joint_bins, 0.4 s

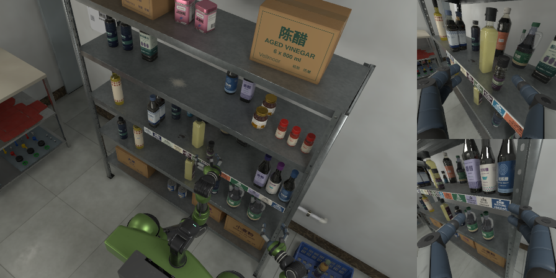R joints 36 23 138 105 -99 75, 504 -241 976, 85 52 -9, 52 -85 0, 75, tips 0 -47 146, 12 45 147, -12 45 146. L joints -19 48 134 -25 -101 97, 595 224 1087, 67 71 -21, 72 -69 0, 91, tips 0 55 146, 12 -53 147, -12 -53 147. Torso joints 272. Base. Camera -372 -288 2442, 59 32 -74, 54 -84 8

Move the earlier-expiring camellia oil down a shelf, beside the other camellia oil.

128 128 128 128 128 128 152 128 128 128 128 128 128 128 128 128 152 140 103 133 135 138 184 128 128 128 128 128 128 128 128 128 128 128 128 128
